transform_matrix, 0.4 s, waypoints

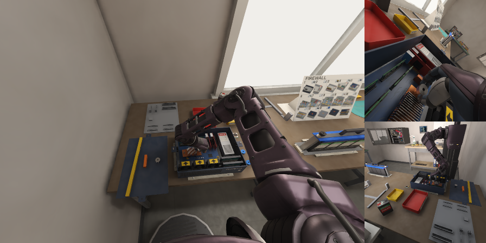R 445 -183 57, 0 0 -100, -8 -100 0, 18, tips 11 23 104, 20 54 105, 6 54 105, -9 35 48, -18 34 43. Base. Head -12 48. Camera 128 -18 662, 65 -14 -74, -21 -98 0
matrix: 0.997 -0.081 -0.005 0.445 -0.081 -0.997 -0.002 -0.183 -0.004 0.003 -1.000 0.057; gripper: 0.018; thumb: 0.011 0.023 0.104; index: 0.020 0.054 0.105; middle: 0.006 0.054 0.105; ring: -0.009 0.035 0.048; little: -0.018 0.034 0.043
base: 0.000 0.000 0.000
head: -0.211 0.837

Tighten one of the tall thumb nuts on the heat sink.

matrix: 0.979 0.203 0.003 0.446 0.203 -0.979 -0.003 -0.184 0.002 0.004 -1.000 0.058; gripper: 0.023; thumb: 0.011 0.020 0.104; index: 0.020 0.057 0.105; middle: 0.006 0.057 0.105; little: -0.017 0.033 0.044
